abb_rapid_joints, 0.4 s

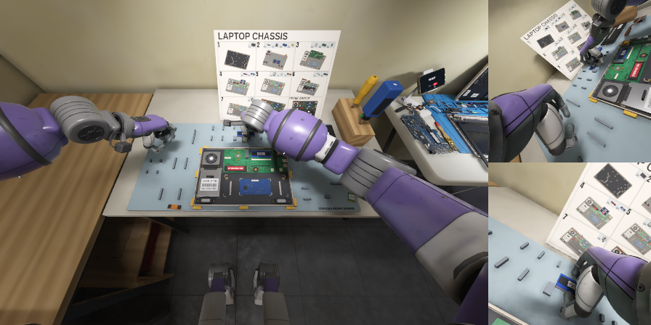R joints 75 18 -67 82 21 -66 64, 584 2 4, -2 13 -99, 100 -1 -2, 21, tips 16 22 106, 17 72 107, 6 44 74, -10 40 66. L joints 92 74 -86 116 61 -39 22, 473 250 84, 0 0 -100, -87 50 0, 5, tips 18 -32 106, 18 -62 108, 7 -43 74, -10 -40 66. Torso joints 408. Base. Head 0 60. Camera 161 0 512, 50 0 -87, 0 -100 0
T_ROB_R: MoveAbsJ [75.4,17.9,-66.9,82.3,21.3,-66.1,64.4], vmax, fine, tool0;
T_ROB_R: g_MoveTo 21.1;
T_ROB_R: Set_thumb [16.4,21.9,106.2];
T_ROB_R: Set_index [16.6,72.4,107.2];
T_ROB_R: Set_middle [6.1,43.8,74.2];
T_ROB_R: Set_ring [-9.9,40.1,66.3];
T_ROB_L: MoveAbsJ [92.1,74.3,-86.0,116.2,60.8,-38.9,21.5], vmax, fine, tool0;
T_ROB_L: g_MoveTo 5.2;
T_ROB_L: Set_thumb [17.7,-32.3,106.2];
T_ROB_L: Set_index [18.3,-61.8,107.7];
T_ROB_L: Set_middle [6.6,-43.2,74.1];
T_ROB_L: Set_ring [-9.7,-40.1,65.8];
Set_torso [408.5];
Set_base [0.0,0.0,0.0];
Set_head [0.0,60.0];

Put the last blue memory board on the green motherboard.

T_ROB_R: MoveAbsJ [75.3,17.8,-66.9,82.1,21.4,-66.2,64.4], vmax, fine, tool0;
T_ROB_R: g_MoveTo 0.0;
T_ROB_R: Set_thumb [17.4,30.6,104.1];
T_ROB_R: Set_index [17.6,63.1,104.9];
T_ROB_R: Set_middle [6.1,43.8,71.2];
T_ROB_R: Set_ring [-9.9,40.1,63.8];
T_ROB_L: g_MoveTo 5.0;
T_ROB_L: Set_thumb [17.7,-32.1,106.3];
T_ROB_L: Set_index [18.3,-61.7,107.7];
T_ROB_L: Set_middle [6.6,-43.3,74.3];
T_ROB_L: Set_ring [-9.7,-39.4,65.2];
Set_base [-0.1,0.0,0.0];
Set_head [-0.1,60.0];
